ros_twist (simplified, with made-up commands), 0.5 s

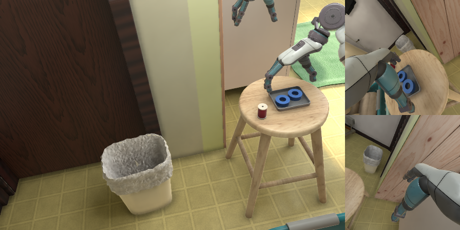R 596 -266 676, 0 0 -100, 100 0 0, 119, tips 21 -14 152, 30 130 154, 6 130 155. L 491 -24 544, -3 18 -98, -97 -24 -2, 119, tips 21 25 146, 30 -141 147, 6 -141 148. Camera 731 880 1281, 16 -71 -69, -99 -9 -14

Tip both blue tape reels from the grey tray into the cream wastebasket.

right_twist: {linear: {x: 0.000, y: 0.000, z: -0.024}, angular: {x: 0.00, y: 0.00, z: 0.00}}
right_gripper: {position: 0.119}
right_thumb: {thumb_x: 0.000, thumb_y: 0.000, thumb_z: 0.000}
right_index: {index_x: 0.000, index_y: 0.000, index_z: 0.000}
right_middle: {middle_x: 0.000, middle_y: 0.000, middle_z: 0.000}
left_twist: {linear: {x: 0.004, y: 0.000, z: -0.024}, angular: {x: -0.01, y: -0.02, z: 0.00}}
left_gripper: {position: 0.119}
left_thumb: {thumb_x: 0.000, thumb_y: 0.000, thumb_z: 0.000}
left_index: {index_x: 0.000, index_y: 0.000, index_z: 0.000}
left_middle: {middle_x: 0.000, middle_y: 0.000, middle_z: 0.000}
